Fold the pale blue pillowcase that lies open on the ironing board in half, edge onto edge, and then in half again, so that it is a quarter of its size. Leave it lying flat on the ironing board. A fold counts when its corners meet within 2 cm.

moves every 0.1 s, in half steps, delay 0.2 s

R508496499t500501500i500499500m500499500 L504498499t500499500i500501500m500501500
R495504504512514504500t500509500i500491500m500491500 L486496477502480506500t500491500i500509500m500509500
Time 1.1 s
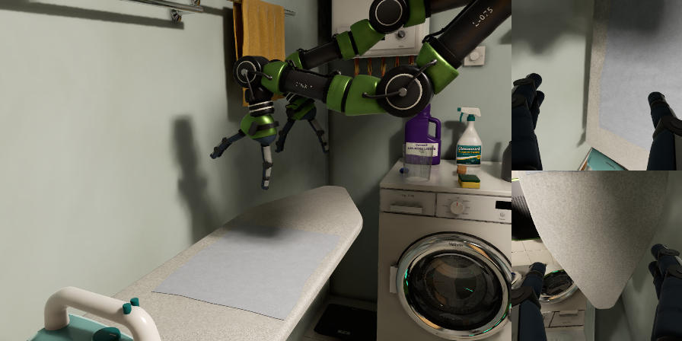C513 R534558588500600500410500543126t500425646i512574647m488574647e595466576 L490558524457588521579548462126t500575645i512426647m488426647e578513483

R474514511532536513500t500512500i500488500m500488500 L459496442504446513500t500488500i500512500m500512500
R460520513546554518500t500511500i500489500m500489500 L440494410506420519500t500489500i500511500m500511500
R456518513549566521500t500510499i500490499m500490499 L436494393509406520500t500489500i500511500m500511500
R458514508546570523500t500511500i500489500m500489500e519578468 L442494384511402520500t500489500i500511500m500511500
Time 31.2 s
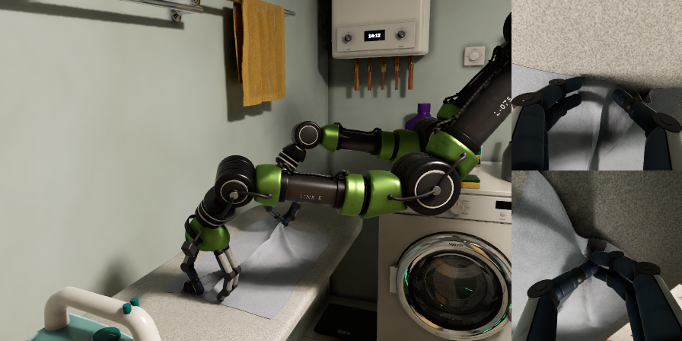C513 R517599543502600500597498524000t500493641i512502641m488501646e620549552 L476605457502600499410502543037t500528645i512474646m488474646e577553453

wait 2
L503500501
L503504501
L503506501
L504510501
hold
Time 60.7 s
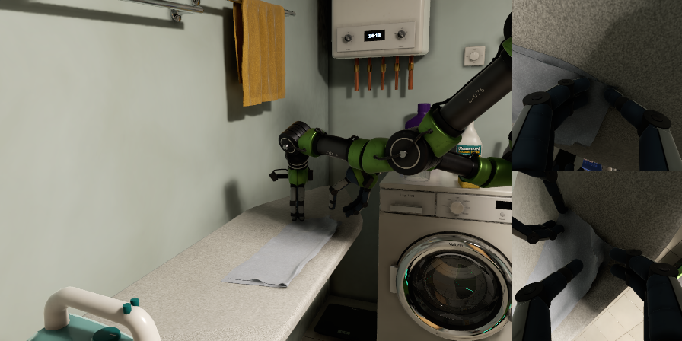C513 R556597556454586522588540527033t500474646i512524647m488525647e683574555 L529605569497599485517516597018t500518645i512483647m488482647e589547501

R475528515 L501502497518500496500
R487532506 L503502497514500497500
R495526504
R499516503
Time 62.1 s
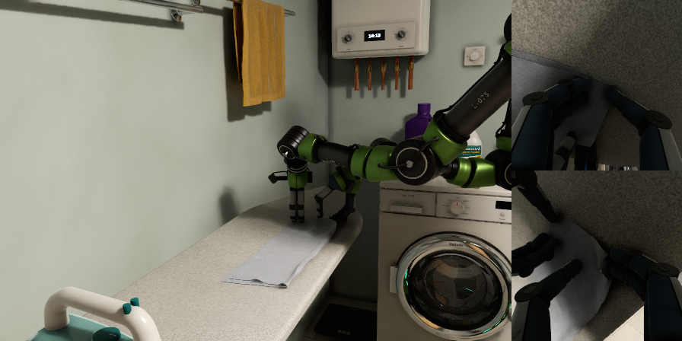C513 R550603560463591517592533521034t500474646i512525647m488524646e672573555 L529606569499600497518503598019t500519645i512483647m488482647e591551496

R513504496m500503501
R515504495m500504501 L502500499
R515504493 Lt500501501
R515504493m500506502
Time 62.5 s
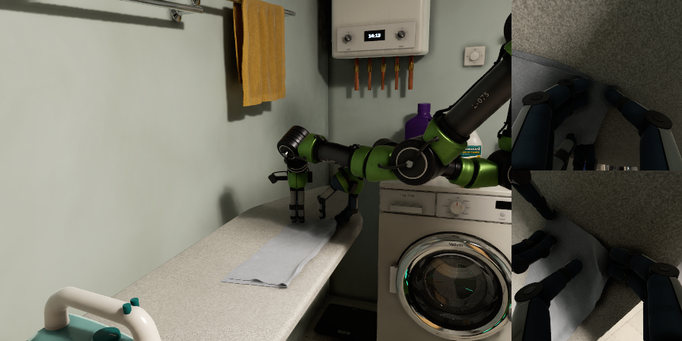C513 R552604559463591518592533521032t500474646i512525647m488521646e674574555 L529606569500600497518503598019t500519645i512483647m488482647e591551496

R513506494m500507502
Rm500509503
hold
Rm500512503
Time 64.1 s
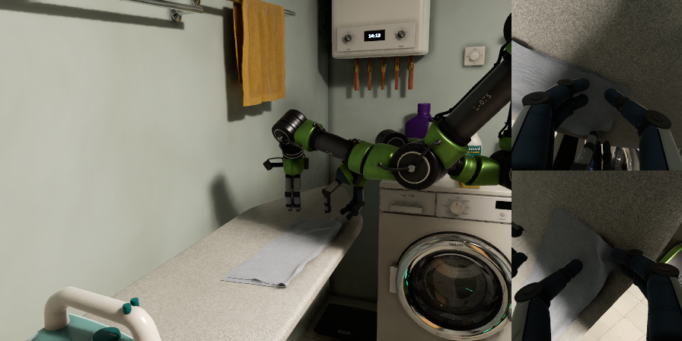C513 R555598558466593516593530521040t500474646i512525647m488536649e674574555 L524593558499600498518502598018t500518646i512483647m488482647e589553491

R504498494492500482500 L446498371
R505498496491500480500 L445498369
R505498496492500482500 L447500368
R505498496492500482500 L448500370
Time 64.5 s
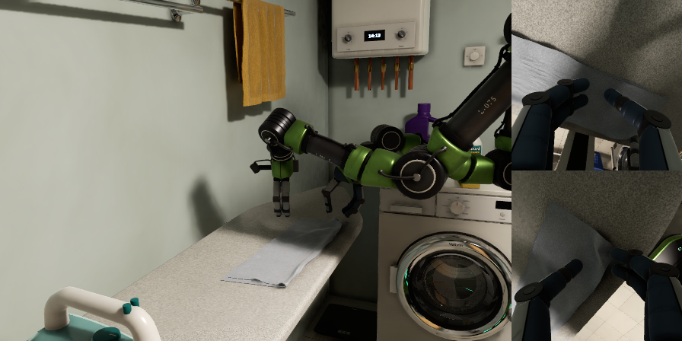C513 R556598557474596512595523520035t500474646i512525647m488526647e670573555 L515591537499600498518502598018t500518646i512483647m488482647e587555482

R503498497492500482500 L450500376
R503498497492500482500 L451500379
R502498499492500482500 L453500387
R503498501492500484500 L456502395
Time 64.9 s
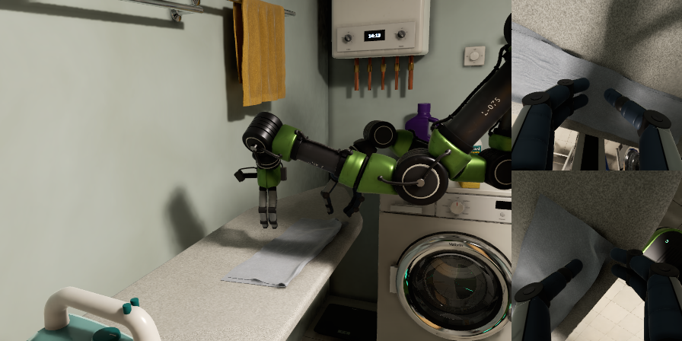C513 R557598556484599507597514519034t500474646i512525647m488525647e665572555 L506591517500600498518502598018t500518646i512483647m488482647e583555473

R503498501493500485500 L459506404
R503500501494500489500 L464516411
R503500501495500491500 L469526420
R502502499497500491500 L471532425
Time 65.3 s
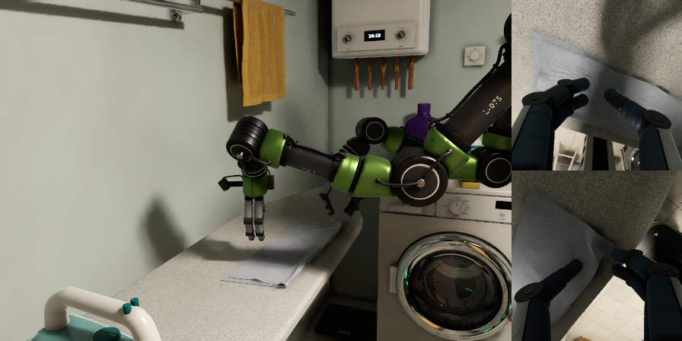C513 R557598556494600503598505519034t500474646i512525647m488525647e659571555 L498592499500600498518502598018t500518646i512483647m488482647e579553466

R500502500497500492500 L473536433
R501502502497500492500 L476536441
L485526461
R503500501 L493512479
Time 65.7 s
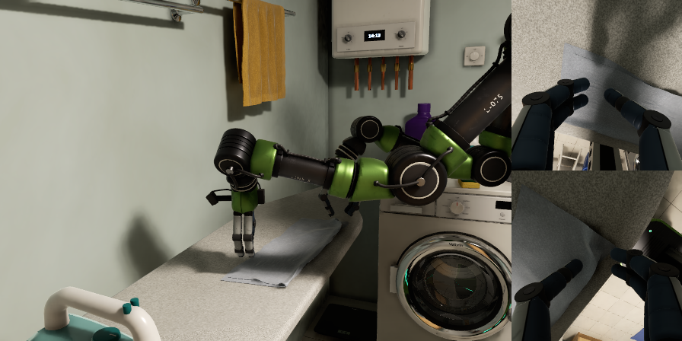C513 R557598555499600501598500519034t500474646i512525647m488525647e657570556 L493597486500600498518502598018t500518646i512483647m488482647e575551461

hold
hold
hold
hold
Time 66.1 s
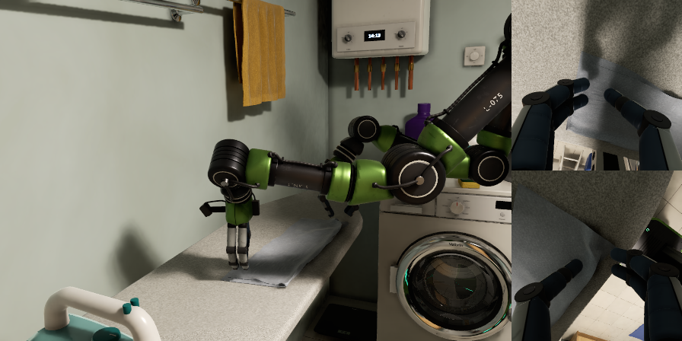C513 R557598556501600500598499519034t500474646i512525647m488525647e656570556 L490600481500600498518502598018t500518646i512483647m488482647e574550459

hold
hold
L503498503
R503498503
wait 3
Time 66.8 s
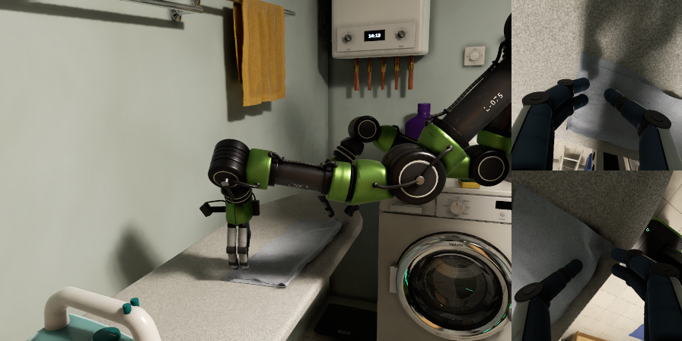C513 R557598555501600500598499519034t500474646i512525647m488525647e656570556 L490600481500600497518503598018t500518646i512483647m488482647e574550459

hold
R512520504t500498500i500502500m500502500 L505514509
R522538509 L507528515
R525546511 L509534514
R520538508 L507526508
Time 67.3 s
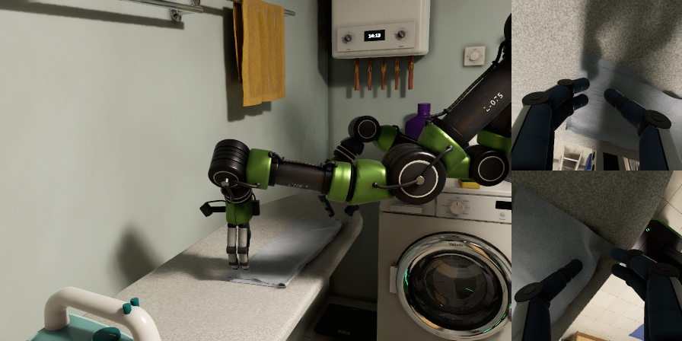C513 R557599556501600500598499519035t500473646i512525647m488526647e656570556 L490601482500600498518503598018t500518646i512483647m488482647e574550459

R512522504 L504514505
hold
hold
Lt500501500
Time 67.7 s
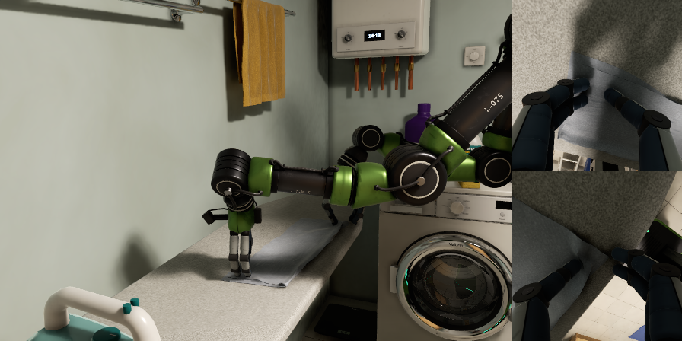C513 R560605557501600500598499519038t500472646i512527647m488527647e660571556 L491605483500600497518503598018t500518646i512483647m488482647e575551460

hold
Lm500501500
Rt500501499 Li500501500
hold
L503498501
R503500501
Rt500502500 Lt500502501
hold
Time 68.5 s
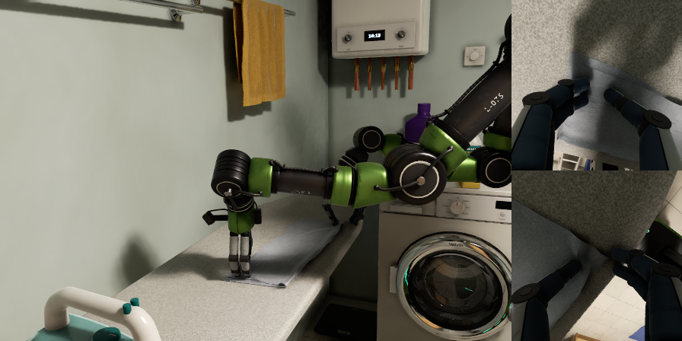C513 R560606557501600500598499519039t500471645i512527647m488527647e661571556 L491606483500600497518503598017t500518645i512483647m488483647e574551460

hold
L500498500
L496498499
L491498497
L488498496t500501500
L488498496
Rt500500501 L490498495
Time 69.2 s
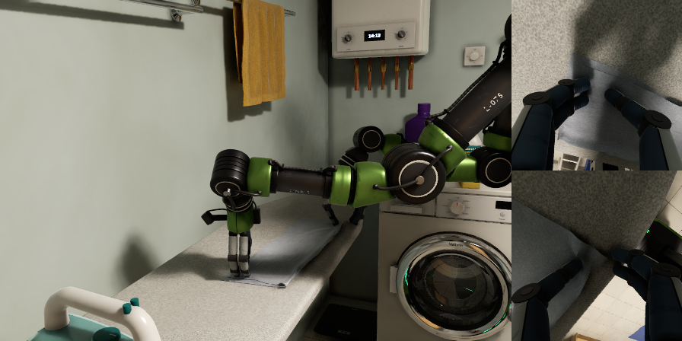C513 R560606557501600500598499519038t500472645i512527647m488527647e661571556 L490605483500600498518502598018t500519646i512483646m488483647e573549460

L488498496
L488498496t500499500
L491498497
hold
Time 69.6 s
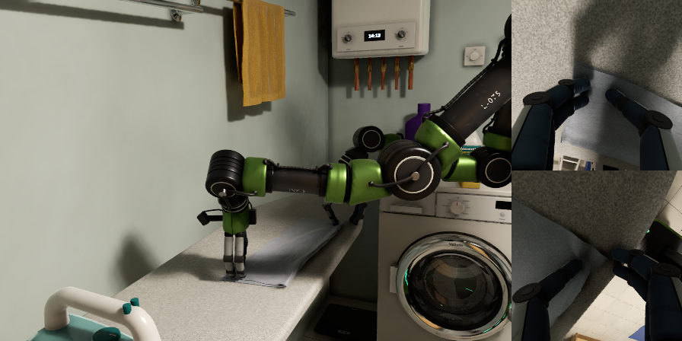C513 R560605557501600500598499519038t500472646i512527647m488527647e661571556 L488605482500600498518502598019t500520646i512484646m488483647e571547460

hold
Lt500498499
hold
hold
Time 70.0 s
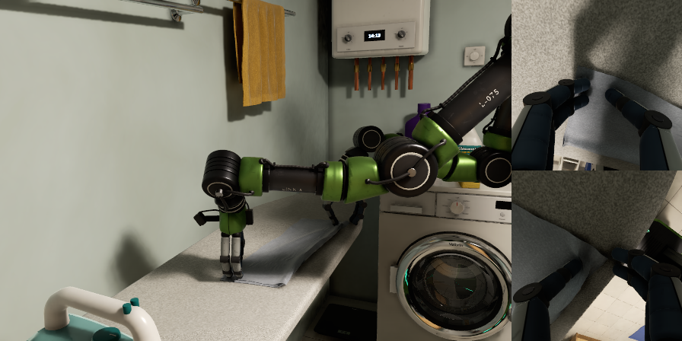C513 R560605557501600500598499519037t500472646i512527647m488527647e661571556 L487605482500600498518502598018t500518645i512484646m488483647e570546460

R503502501
R503504501t500499500 Li500499500
R503506501
hold
Rt500499500
Lt500501500
Rt500498500
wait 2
Rt500504501i500494500m500494500
R498504501
R496504499
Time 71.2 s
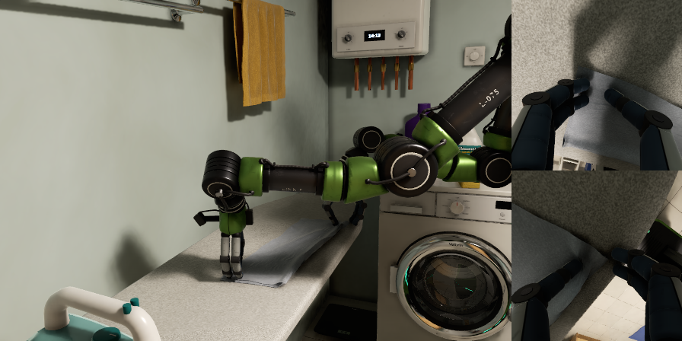C513 R560606557501600500598499519038t500472645i512527647m488527647e661571556 L487605482500600497518503598018t500518645i512483646m488483647e570546460

R496506499t500505500i500494500m500494500
R496506499t500505500i500494500m500494500
R496506499t500505500i500494500m500494500
R496506499t500505500i500494500m500494500
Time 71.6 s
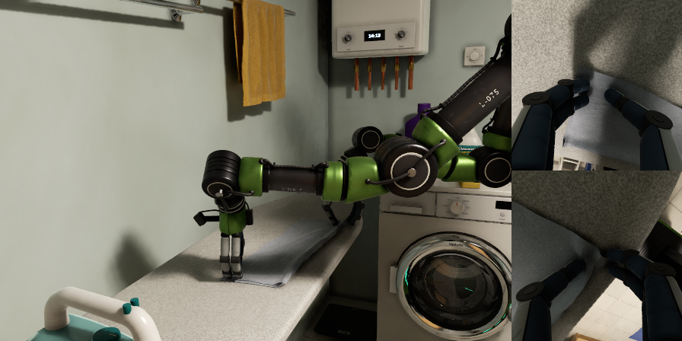C513 R559606557501600500598499519027t500476646i512520647m488521647e660571556 L486605482500600497518503598018t500518645i512483646m488484647e570546460

R496506499t500505500i500494500m500494500
R497508499t500505500i500494500m500494500
R497508499t500504500i500494499m500494499
R496508499t500504500i500494499m500494499
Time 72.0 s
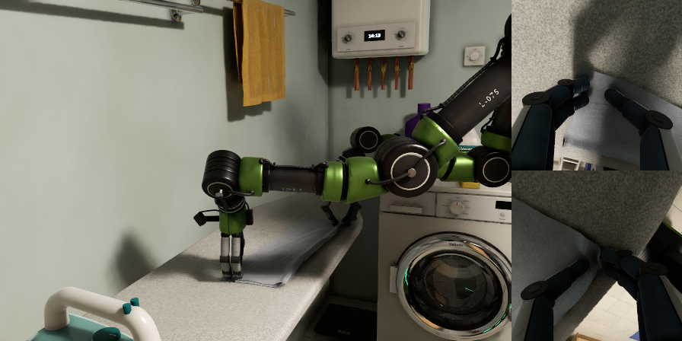C513 R558606557501600500598499519015t500482645i512513647m488514647e659571556 L487605482500600497518503598018t500518645i512483646m488484647e570546460

R496506499t500504501i500494500m500494500
R498506501t500504500
R500508500t500504501i500495500m500495500
Rt500504501i500494500m500494500
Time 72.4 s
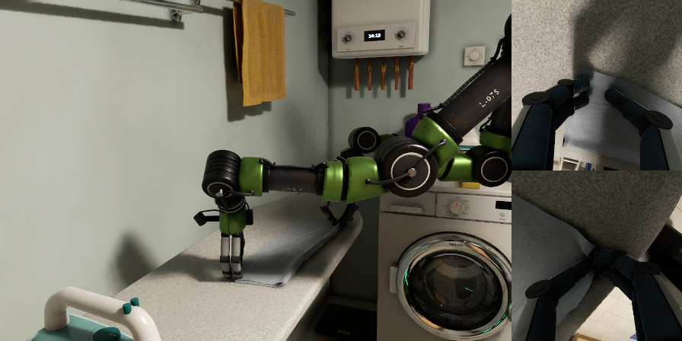C513 R556606556501600500598500519003t500487645i512507647m488508646e657570556 L487605482500600497518503598018t500518645i512483646m488484647e570546460

Rt500505498i500495498m500495498
R503510501t500518491i500484492m500484492
Rt500529482i500475485m500475485
Rt500533479i500473483m500472483
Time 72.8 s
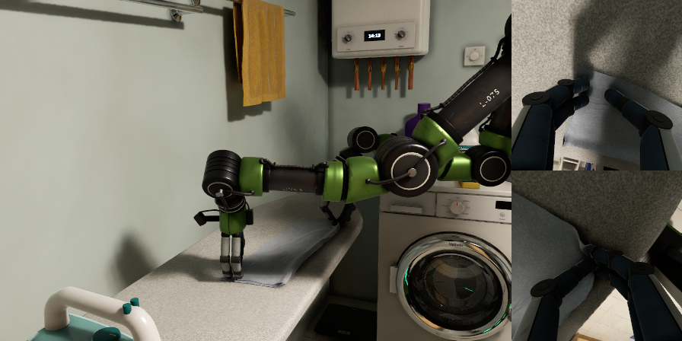C513 R556606556501600500598500519000t500489646i512505648m488505648e657570556 L487605482500600498518503598018t500518645i512483646m488484647e570546460

Rt500532480i500474484m500473484
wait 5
R509496501498500511500 L503482501
R511486502494500527500 L503466501
R514484504492500539500 L503454501
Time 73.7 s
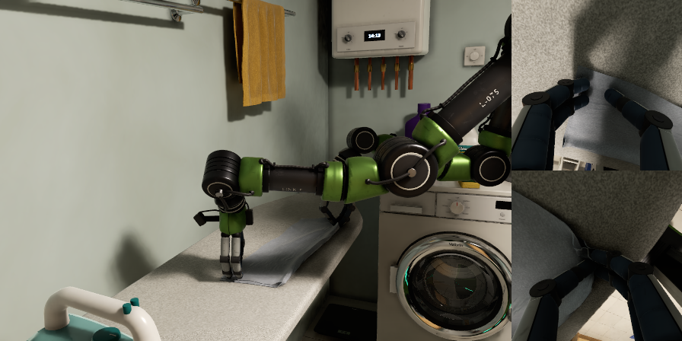C513 R555606556501600500598499519000t500490644i512502646m488504647e656570556 L487605482500600498518503598018t500518645i512483646m488484647e570546460

R512484504490500546500 L505450503
R511488502491500547500 L506452504
R509492501491500549500 L506458504
R507496502491500549500 L504464507
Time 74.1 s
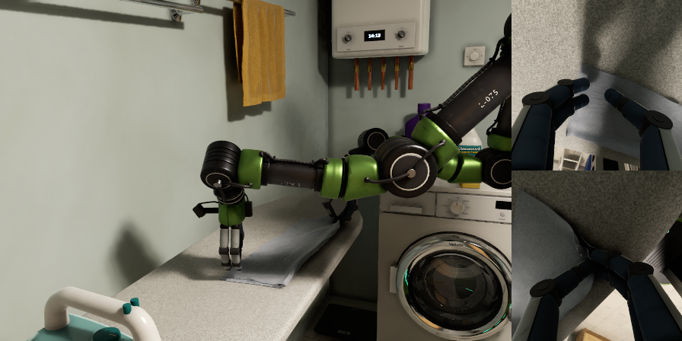C513 R556604557484599496597517518000t500491644i512502646m488504647e666572556 L486600482500600497518503598018t500518645i512483646m488484647e570547460

R507498502491500547500i500475485 L505468509
R507500502491502543500 L506472511
R507500502492502539500t500530481 L508478510
R507500502493502534500 L508484510
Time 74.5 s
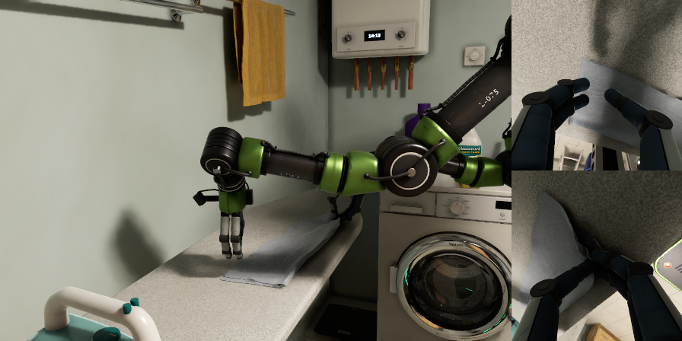C513 R556603556458590491589543517000t500491644i512502646m488504647e680574555 L487594483499600497518503598018t500518645i512483646m488484647e570546460

R505500503493500530500 L507490508
R505500503496500520500
L503496503
hold
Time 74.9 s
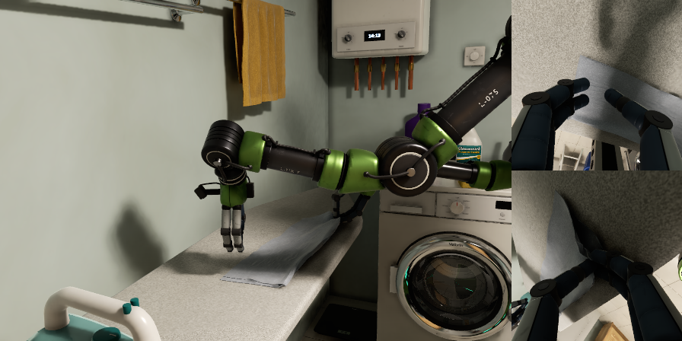C513 R557603556441580488579560515000t500491644i512502646m488504647e689574554 L488591484500600497518503598018t500518645i512483646m488484647e570547461

hold
hold
hold
R502498499 L524494538t500509500i500491500m500490500
L543492576t500511500i500489500m500488500
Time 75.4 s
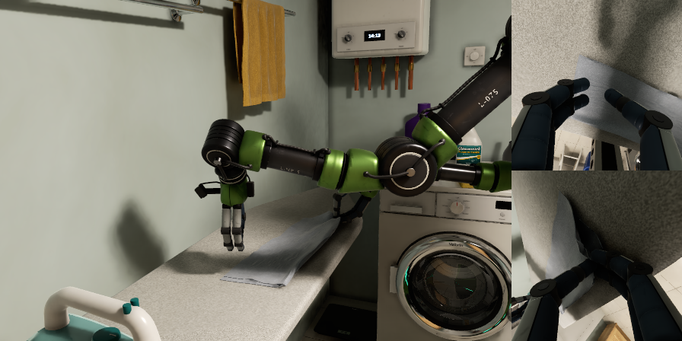C513 R557603557437577488576564514000t500491644i512502646m488504647e691574554 L488591485500600497518503598018t500518645i512483646m488484647e570547461

L560492610m500490500
L567492625
L571492630
L573494634
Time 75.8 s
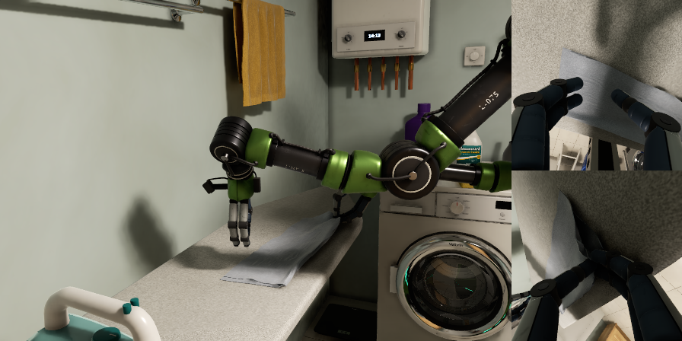C513 R557603556437577488576564514000t500491644i512502646m488504647e691574554 L492590494500600497518503598037t500528645i512474647m488474647e574550465

L573496634
L573496636
L573498634
L572500632
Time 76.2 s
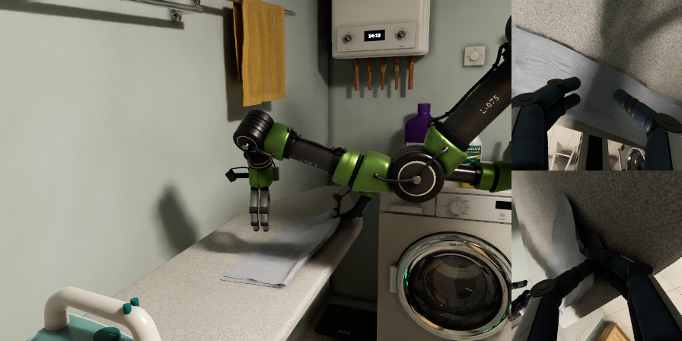C513 R557603557437577488576564514000t500491644i512502646m488504647e691574554 L504589515499600497518503598040t500529645i512472647m488472647e581554473

L568500627
L566502621
L564504614
L560504609
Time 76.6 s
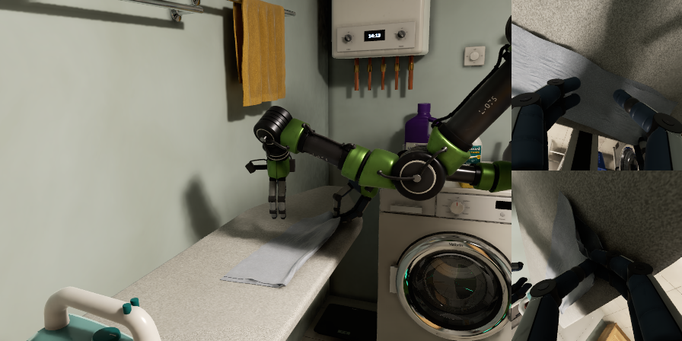C513 R557603557437577488576564514000t500491644i512502646m488504647e691574554 L515589536499600497518503598040t500529645i512472647m488472647e586555482

L555506600
L550506591
L545506582
L539506571
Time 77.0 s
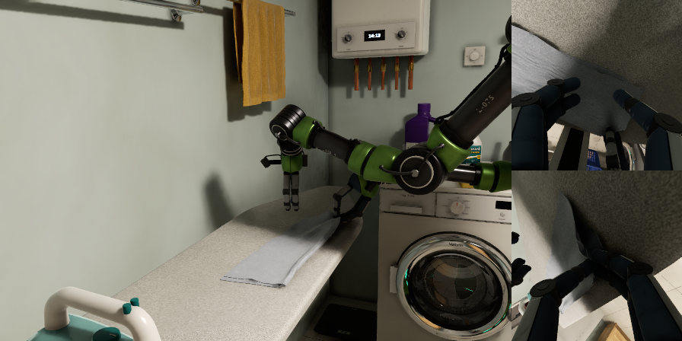C513 R557603557437577488576564514000t500491644i512502646m488504647e691574554 L526590556500600497518503598040t500529645i512472647m488472647e590554491

L529504547
L517500524
hold
L503498501
